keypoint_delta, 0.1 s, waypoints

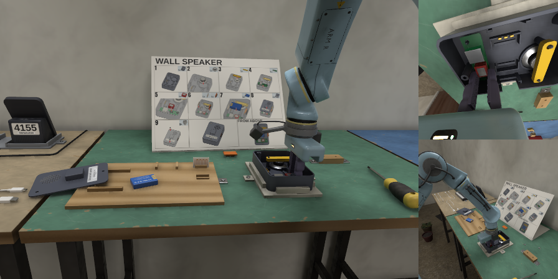R 199 255 563, -1 100 0, -10 -1 99, 17. Base. Camera 1091, 1 31 95, 100 -3 0

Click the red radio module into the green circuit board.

R501501499498500517501500484 B500500500
